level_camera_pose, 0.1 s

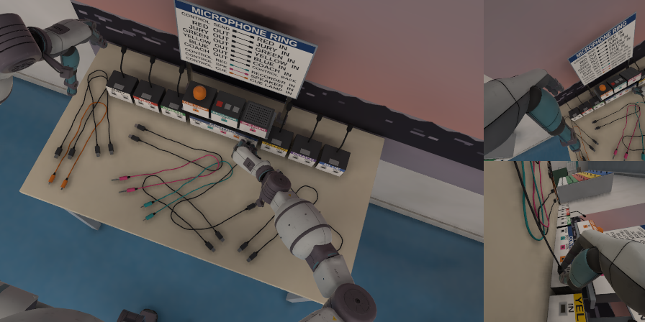R 121 1431 570, 14 66 74, -88 -27 40, 1, tips 18 43 152, 25 73 154, 9 56 78. L -311 882 549, 0 100 0, -34 0 -94, 119, tips 22 14 152, 30 -130 154, 6 -130 154. Base. Camera 1477, 7 94 34, 100 -7 0
R530858393514566574412473540001t500500500i500500500m500500500 L422720387500600500466500406119t500500500i500500500m500500500 B500500500

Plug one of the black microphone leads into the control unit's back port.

R531858394514566574412474540000t505530488i505471487m500499500 L422721388
